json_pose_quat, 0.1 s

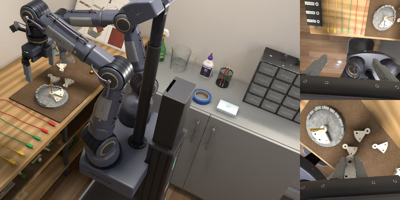R 471 -120 1029, 0 0 -100, 76 -64 0, 22. L 303 218 1246, 0 0 -100, 0 -100 0, 110. Base. Camera -359 936 1983, 24 -71 -66, -89 -43 14
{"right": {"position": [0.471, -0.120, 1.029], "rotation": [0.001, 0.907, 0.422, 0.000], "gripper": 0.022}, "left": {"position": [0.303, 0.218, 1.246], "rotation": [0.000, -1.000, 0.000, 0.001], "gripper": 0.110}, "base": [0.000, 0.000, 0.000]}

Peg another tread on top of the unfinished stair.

{"right": {"position": [0.461, -0.065, 1.029], "rotation": [0.001, 0.867, 0.499, -0.001], "gripper": 0.000}, "left": {"rotation": [0.000, -1.000, 0.000, 0.000]}}
